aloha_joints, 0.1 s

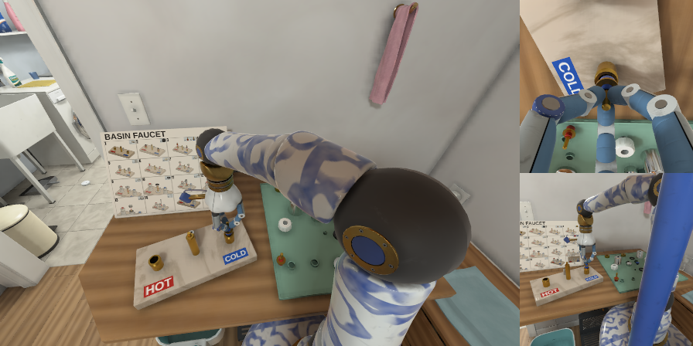R joints 22 5 54 106 -4 72 65, 380 182 109, -2 0 -100, 85 -52 -1, 4, tips 0 -10 147, 9 5 146, -9 5 147. Torso joints 374. Base. Camera 25 139 570, 77 -11 -62, -14 -99 0
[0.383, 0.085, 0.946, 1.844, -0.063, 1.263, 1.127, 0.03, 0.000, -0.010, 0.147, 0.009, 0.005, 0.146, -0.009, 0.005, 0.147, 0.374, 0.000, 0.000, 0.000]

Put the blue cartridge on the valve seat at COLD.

[0.377, 0.095, 0.943, 1.869, -0.072, 1.230, 1.135, 0.00, 0.000, -0.006, 0.145, 0.004, 0.003, 0.143, -0.004, 0.001, 0.144, 0.374, 0.000, 0.000, 0.000]
